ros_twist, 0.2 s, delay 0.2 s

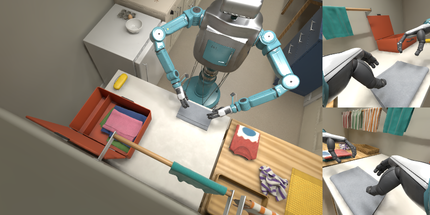R 535 -55 111, -1 60 -80, 91 34 25, 50, tips 15 14 125, 21 80 126, 4 79 125. L 539 129 112, 10 -61 -79, -87 33 -36, 51, tips 15 -14 124, 21 -79 125, 4 -80 125. Base. Camera 1135 9 1278, -38 -17 -91, -44 90 2

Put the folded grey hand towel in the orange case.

right_twist: {linear: {x: -0.017, y: 0.000, z: 0.000}, angular: {x: -0.02, y: 0.62, z: 0.00}}
right_gripper: {position: 0.050}
right_thumb: {thumb_x: 0.000, thumb_y: 0.000, thumb_z: 0.000}
right_index: {index_x: 0.000, index_y: 0.000, index_z: 0.000}
right_middle: {middle_x: 0.000, middle_y: 0.000, middle_z: 0.000}
left_twist: {linear: {x: 0.000, y: 0.000, z: 0.000}, angular: {x: 0.00, y: 0.00, z: 0.00}}
left_gripper: {position: 0.051}
left_thumb: {thumb_x: 0.000, thumb_y: 0.000, thumb_z: 0.000}
left_index: {index_x: 0.000, index_y: 0.000, index_z: 0.000}
left_middle: {middle_x: 0.000, middle_y: 0.000, middle_z: 0.000}
cmd_vel: {linear: {x: 0.000, y: 0.000}, angular: {z: 0.00}}
